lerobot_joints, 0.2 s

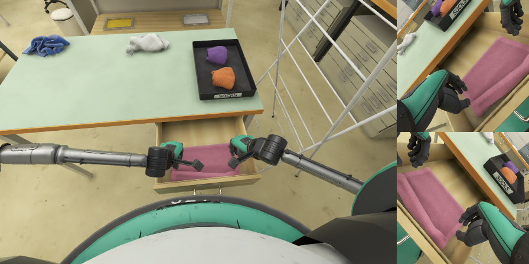R joints -5 54 -38 123 16 -56 39, 307 -180 769, -14 -4 -99, 95 29 -15, 18, tips 15 30 124, 21 64 126, 4 63 125, -13 64 122, -27 66 109. L joints 61 38 -111 117 16 -66 90, 308 47 767, -14 4 -99, -96 24 15, 18, tips 15 -30 125, 21 -63 126, 4 -64 125, -13 -64 122, -27 -66 110. Torso joints 328. Base. Head -6 57. Camera 88 -7 1368, 50 -5 -87, -10 -99 0
{"right_j1.pos": -5.2, "right_j2.pos": 53.9, "right_j3.pos": -38.0, "right_j4.pos": 122.9, "right_j5.pos": 15.8, "right_j6.pos": -55.9, "right_j7.pos": 39.5, "right_grip.pos": 19, "right_thumb_x.pos": 15.1, "right_thumb_y.pos": 30.3, "right_thumb_z.pos": 124.2, "right_index_x.pos": 20.7, "right_index_y.pos": 63.6, "right_index_z.pos": 125.5, "right_middle_x.pos": 4.2, "right_middle_y.pos": 63.3, "right_middle_z.pos": 125.2, "right_ring_x.pos": -12.7, "right_ring_y.pos": 64.0, "right_ring_z.pos": 121.6, "right_little_x.pos": -27.2, "right_little_y.pos": 66.4, "right_little_z.pos": 109.5, "left_j1.pos": 61.4, "left_j2.pos": 37.8, "left_j3.pos": -111.5, "left_j4.pos": 116.6, "left_j5.pos": 15.8, "left_j6.pos": -66.2, "left_j7.pos": 90.3, "left_grip.pos": 19, "left_thumb_x.pos": 15.2, "left_thumb_y.pos": -30.1, "left_thumb_z.pos": 124.7, "left_index_x.pos": 21.3, "left_index_y.pos": -63.3, "left_index_z.pos": 125.5, "left_middle_x.pos": 3.9, "left_middle_y.pos": -63.5, "left_middle_z.pos": 125.4, "left_ring_x.pos": -12.8, "left_ring_y.pos": -63.5, "left_ring_z.pos": 121.7, "left_little_x.pos": -27.4, "left_little_y.pos": -65.5, "left_little_z.pos": 109.5, "t1.pos": 328.3, "forward.pos": 0.0, "left.pos": 0.0, "turn_left.pos": 0.0, "pan.pos": -5.8, "tilt.pos": 57.4}

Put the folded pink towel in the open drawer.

{"right_j1.pos": -1.4, "right_j2.pos": 48.3, "right_j3.pos": -38.0, "right_j4.pos": 117.8, "right_j5.pos": 14.2, "right_j6.pos": -57.1, "right_j7.pos": 40.0, "right_grip.pos": 35, "right_thumb_x.pos": 15.1, "right_thumb_y.pos": 22.5, "right_thumb_z.pos": 124.2, "right_index_x.pos": 20.7, "right_index_y.pos": 70.6, "right_index_z.pos": 125.5, "right_middle_x.pos": 4.3, "right_middle_y.pos": 71.2, "right_middle_z.pos": 125.2, "right_ring_x.pos": -12.6, "right_ring_y.pos": 71.8, "right_ring_z.pos": 121.6, "right_little_x.pos": -27.2, "right_little_y.pos": 73.2, "right_little_z.pos": 109.7, "left_j1.pos": 62.0, "left_j2.pos": 36.4, "left_j3.pos": -109.7, "left_j4.pos": 111.2, "left_j5.pos": 17.6, "left_j6.pos": -64.1, "left_j7.pos": 90.3, "left_grip.pos": 34, "left_thumb_x.pos": 15.2, "left_thumb_y.pos": -22.9, "left_thumb_z.pos": 124.7, "left_index_x.pos": 21.3, "left_index_y.pos": -70.4, "left_index_z.pos": 125.5, "left_middle_x.pos": 3.9, "left_middle_y.pos": -70.6, "left_middle_z.pos": 125.4, "left_ring_x.pos": -12.8, "left_ring_y.pos": -71.5, "left_ring_z.pos": 121.7, "left_little_x.pos": -27.4, "left_little_y.pos": -73.3, "left_little_z.pos": 109.5, "t1.pos": 327.8, "forward.pos": 0.0, "left.pos": -0.2, "turn_left.pos": 0.0, "pan.pos": -5.8, "tilt.pos": 57.3}
